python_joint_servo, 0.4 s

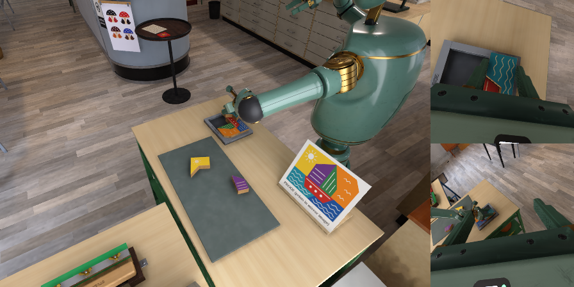R joints 88 55 -40 137 -127 91 21, 417 -129 479, 65 57 -50, 61 -79 -12, 110. L joints 74 55 -104 110 34 -45 -100, 515 216 56, 62 -25 -74, -37 -93 1, 50. Torso joints 363. Base. Camera -84 1096 849, 44 -56 -70, -79 -61 -1
right.servo_j([1.538, 0.953, -0.702, 2.385, -2.213, 1.594, 0.366])
right.gripper.move(0.110)
left.servo_j([1.292, 0.962, -1.816, 1.919, 0.596, -0.793, -1.741])
left.gripper.move(0.050)
torso.move(0.363)
base.move(0.000, 0.000, 0.000)

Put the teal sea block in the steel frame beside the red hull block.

left.servo_j([1.266, 0.954, -1.813, 1.894, 0.563, -0.772, -1.734])
left.gripper.move(0.044)
